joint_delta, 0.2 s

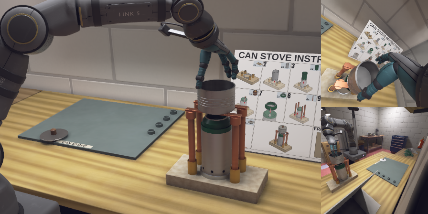R joints 26 28 -34 67 39 61 -40, 458 -366 275, 0 2 -100, 92 -39 -1, 81, tips 13 -15 101, 17 94 102, 3 94 103. Torso joints 524. Base. Camera -420 -670 573, 83 43 -36, 44 -90 -5

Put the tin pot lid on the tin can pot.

R408417491585433470552492t500513504i500487504m500488503
